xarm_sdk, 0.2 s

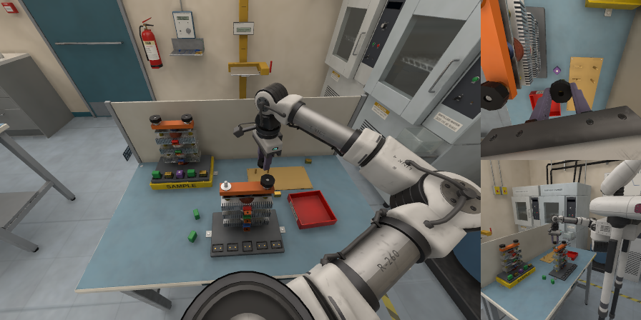R 685 -31 229, 3 -1 -100, 91 40 2, 36. Base. Camera 252 8 645, 72 7 -69, 9 -100 0
arm.set_servo_cartesian([684.7, -30.9, 228.8, 178.8, 0.9, 113.8])
arm.set_gripper_position(279)
base.move(0.0, 0.0, 0.0)

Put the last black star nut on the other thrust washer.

arm.set_servo_cartesian([638.2, 9.0, 256.7, 179.2, 0.6, 132.8])
arm.set_gripper_position(212)
base.move(0.0, -0.1, 0.0)
